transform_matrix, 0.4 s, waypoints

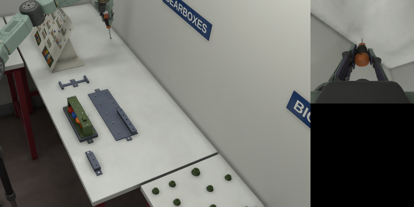R 967 34 961, 31 12 -94, -37 93 0, 31. Base. Camera -322 -1193 1921, 63 41 -66, 61 -79 9
matrix: -0.874 -0.371 0.314 0.967 -0.350 0.929 0.122 0.034 -0.337 -0.003 -0.941 0.961; gripper: 0.031
base: 0.000 0.000 0.000

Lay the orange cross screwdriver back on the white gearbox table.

matrix: -0.895 -0.372 0.246 0.949 -0.360 0.928 0.094 0.025 -0.263 -0.004 -0.965 0.950; gripper: 0.028
